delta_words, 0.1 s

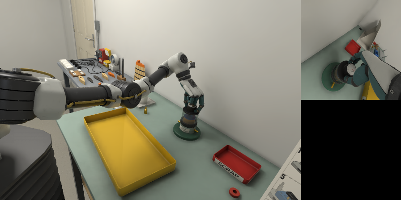R 229 403 723, 0 100 0, 71 0 -70, 41, tips 15 19 124, 24 76 125, 6 75 125, -10 40 66, -21 39 59. Base. Camera 552, 4 47 88, 100 -8 0

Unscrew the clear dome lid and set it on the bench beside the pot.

R right 0 ccw 2 close 18t501519495i499490499m499490497r500500498l501500498 B500500500
